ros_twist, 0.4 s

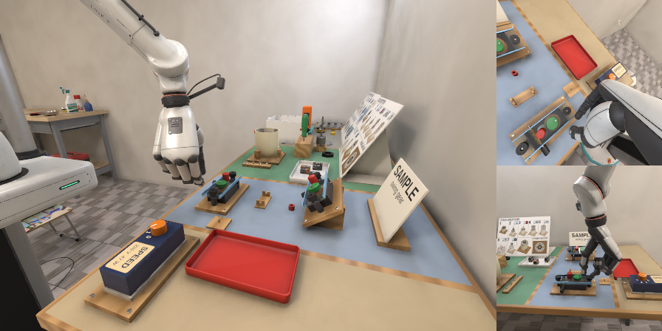R 466 276 101, -9 46 -89, 32 -83 -46, 7, tips 22 46 177, 23 86 178, 8 61 105, -14 57 94, -30 56 85. Base. Camera 799 -226 340, -33 88 -34, 94 34 -3

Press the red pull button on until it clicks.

twist: {linear: {x: 0.038, y: 0.040, z: 0.006}, angular: {x: -0.28, y: -0.31, z: 0.91}}
gripper: {position: 0.000}
thumb: {thumb_x: 0.001, thumb_y: 0.012, thumb_z: 0.000}
index: {index_x: 0.002, index_y: -0.019, index_z: 0.000}
middle: {middle_x: 0.000, middle_y: 0.000, middle_z: 0.000}
ring: {ring_x: 0.000, ring_y: 0.000, ring_z: 0.000}
little: {little_x: 0.000, little_y: 0.000, little_z: 0.000}
cmd_vel: {linear: {x: 0.000, y: 0.000}, angular: {z: 0.000}}
